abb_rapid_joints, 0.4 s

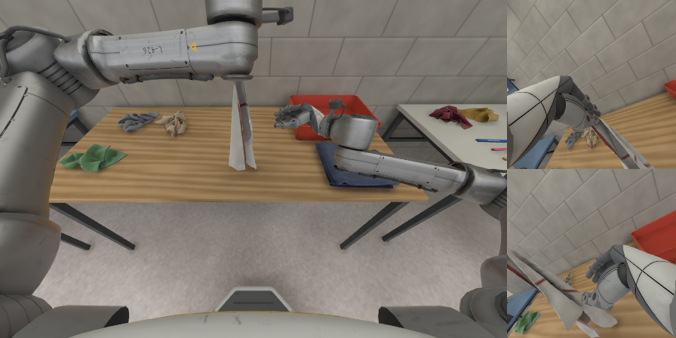R joints 48 65 -59 127 12 -31 142, 625 -85 307, 17 92 -36, 98 -18 0, 29, tips 15 28 134, 25 73 135, 6 73 135, -11 74 131. L joints 94 43 -63 121 41 -113 98, 646 52 482, 46 8 -88, -85 -25 -47, 0, tips 17 -43 135, 25 -53 135, 7 -52 136, -12 -52 131. Torso joints 727. Base. Head 0 49. Camera 134 -1 623, 66 0 -75, 0 -100 0
T_ROB_R: MoveAbsJ [47.7,65.4,-58.8,126.7,11.9,-31.0,142.4], vmax, fine, tool0;
T_ROB_R: g_MoveTo 28.8;
T_ROB_R: Set_thumb [14.9,28.1,133.6];
T_ROB_R: Set_index [25.0,73.3,135.0];
T_ROB_R: Set_middle [6.0,73.1,135.1];
T_ROB_R: Set_ring [-11.4,73.7,131.2];
T_ROB_L: MoveAbsJ [93.7,42.6,-62.6,121.4,40.6,-113.3,98.0], vmax, fine, tool0;
T_ROB_L: g_MoveTo 0.0;
T_ROB_L: Set_thumb [17.2,-42.6,135.0];
T_ROB_L: Set_index [25.2,-53.1,135.4];
T_ROB_L: Set_middle [7.4,-51.6,135.7];
T_ROB_L: Set_ring [-11.7,-51.6,130.9];
Set_torso [727.0];
Set_base [0.0,0.0,0.0];
Set_head [0.1,48.6];

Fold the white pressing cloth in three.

T_ROB_R: MoveAbsJ [44.1,62.1,-56.6,131.1,5.0,-44.3,147.4], vmax, fine, tool0;
T_ROB_R: g_MoveTo 29.1;
T_ROB_R: Set_thumb [15.2,27.8,133.7];
T_ROB_R: Set_index [25.0,73.5,135.1];
T_ROB_R: Set_middle [6.0,72.5,134.5];
T_ROB_L: MoveAbsJ [102.0,42.7,-71.9,117.7,48.9,-115.8,111.1], vmax, fine, tool0;
T_ROB_L: g_MoveTo 0.3;
T_ROB_L: Set_thumb [21.9,-80.1,116.3];
T_ROB_L: Set_index [19.2,-33.1,126.1];
T_ROB_L: Set_middle [5.4,-40.9,129.6];
Set_base [-0.1,0.0,0.0];
